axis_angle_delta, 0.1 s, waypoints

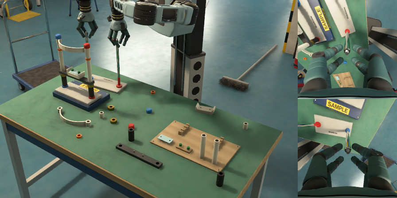R 427 -206 1026, 0 0 -100, 70 -71 0, 20, tips 19 -18 131, 19 18 131, -19 17 130, -19 -17 131. L 328 -8 1026, 0 0 -100, -98 -17 0, 20, tips 19 18 131, 19 -18 131, -19 -17 131, -19 17 131. Base. Camera 1052 1641 1787, -41 -75 -52, -88 48 0

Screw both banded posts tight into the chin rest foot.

right position: 0.8 -0.4 0.0; rotation: 0.00 0.00 1.00 26.0; thumb: 0.0 0.0 0.0; index: 0.0 -0.1 0.0; middle: 0.0 0.1 0.0; ring: 0.0 -0.1 0.0
left position: -1.1 -0.4 -0.1; rotation: 0.00 0.00 1.00 38.0; gripper: 2.0; thumb: 0.0 0.0 0.0; index: 0.0 0.0 0.0; middle: 0.0 -0.1 0.0; ring: 0.0 0.1 0.0
base: 0.0 -0.1 0.0
